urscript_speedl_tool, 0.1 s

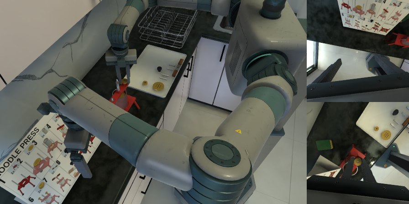R -135 817 805, 0 100 0, 100 0 7, 28. L -183 661 347, 0 100 0, 6 0 100, 128. Camera 1891, 0 77 64, 100 0 0

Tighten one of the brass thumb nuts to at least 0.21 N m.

speedl(in_tool([0.000, 0.000, 0.000, 0.00, 0.00, 2.14]), a=5) # right
rq_move(255) # right
speedl(in_tool([0.000, 0.000, 0.000, 0.00, 0.00, 0.00]), a=5) # left
rq_move(0) # left
